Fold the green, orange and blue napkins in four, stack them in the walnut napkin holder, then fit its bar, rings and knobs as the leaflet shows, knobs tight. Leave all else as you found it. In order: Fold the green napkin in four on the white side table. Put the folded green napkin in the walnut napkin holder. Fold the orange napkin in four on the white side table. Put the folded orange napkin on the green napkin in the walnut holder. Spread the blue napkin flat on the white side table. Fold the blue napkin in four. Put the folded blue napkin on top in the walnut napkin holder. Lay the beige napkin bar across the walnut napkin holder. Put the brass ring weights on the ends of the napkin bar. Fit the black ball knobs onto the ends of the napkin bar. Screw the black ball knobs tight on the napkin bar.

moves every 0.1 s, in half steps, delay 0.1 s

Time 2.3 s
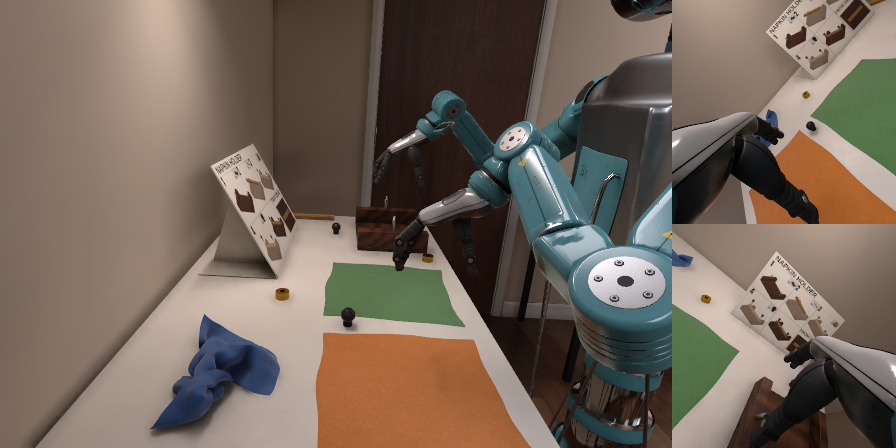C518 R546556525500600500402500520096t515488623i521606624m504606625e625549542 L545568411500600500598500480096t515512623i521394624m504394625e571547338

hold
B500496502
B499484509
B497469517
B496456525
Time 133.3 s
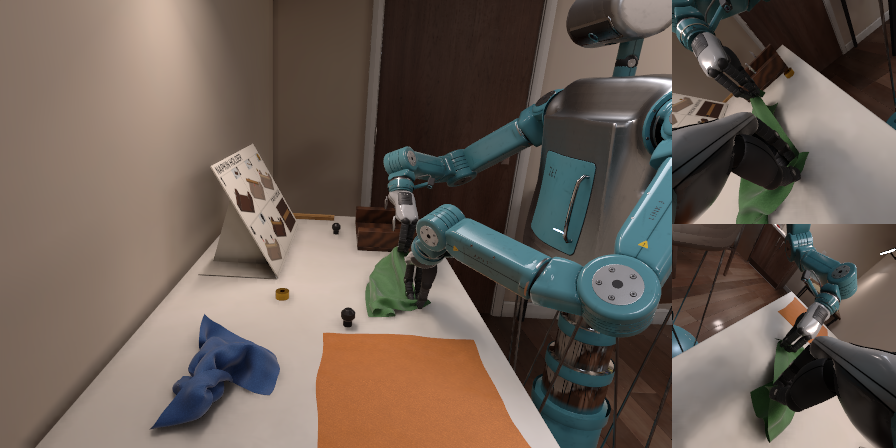C518 R548592496500600500497500400000t516538624i517550625m504547625e596553568 L550606455500600499517499401007t515468626i521445626m504448626e599564379

Lt500492499i500505499m500500499
Lt500495499i500506499
Lt501490497m500504498
Lt501484495i499508497m501508498
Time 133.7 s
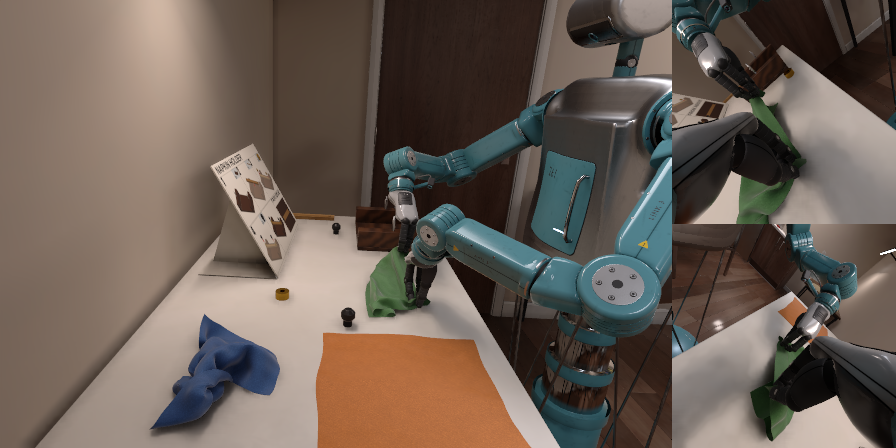C518 R548592496500600500497500400000t516538624i517550625m504547625e596553568 L550606455500600499517500401000t515464625i521449626m504449626e599564379

Lt502478492i498512495m501510496
Lm501509496
L502512496
hold
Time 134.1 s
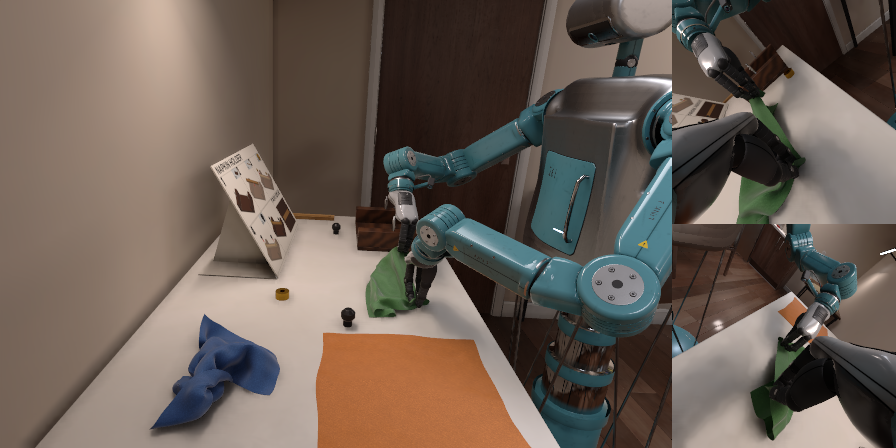C518 R548592496500600500497500400000t516538624i517550625m504547625e596553568 L550606455499600500517500401000t514464625i520450625m503451626e599564380

hold
L500504496
R498498500 L500496496
R498494500 L498478498
R498486500 L496458498
R494476499 L492440499500502500500
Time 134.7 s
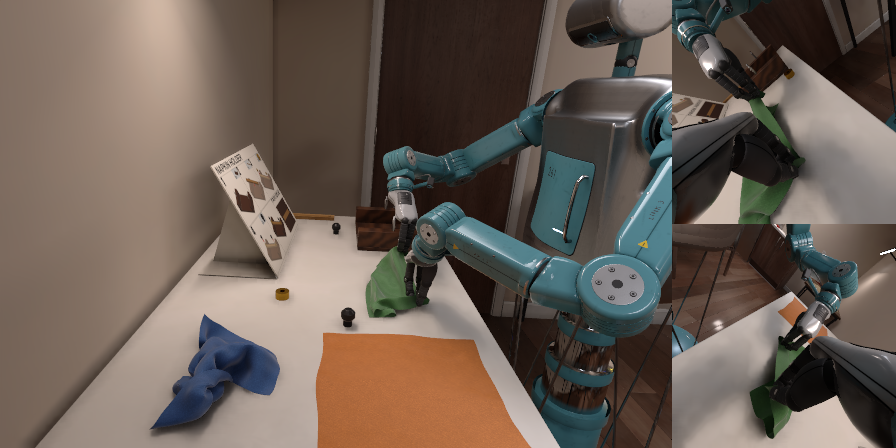C518 R548591496500600500497500400000t516538624i517550625m504547625e596553568 L550604455500600499517499401000t514464625i520450625m503451626e599563379

R490464501500502500500 L486428501500504500500
R484450500500504500500 L478422500500506500500
R480438500500504500500 L474416501500508498500
R476432500500504500500 L470414501500508498500
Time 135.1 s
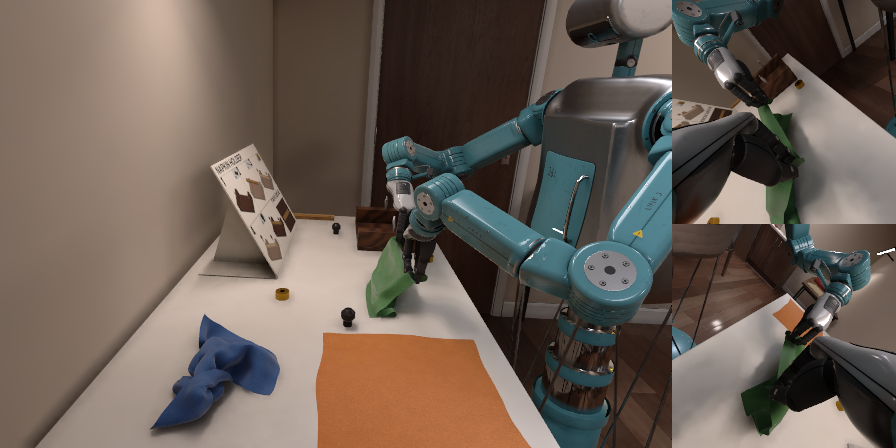C518 R546584496500600500496500400000t516538624i517550625m504547625e593550568 L547589455499600499514499401000t514464625i520450625m503451626e593558379

R474430499500504500500 L468412499500508500500
R474430499500504500500 L468414499500508500500
R472428499500504500500 L466414501502508502500
R466430501502504504500 L460418500502506504500
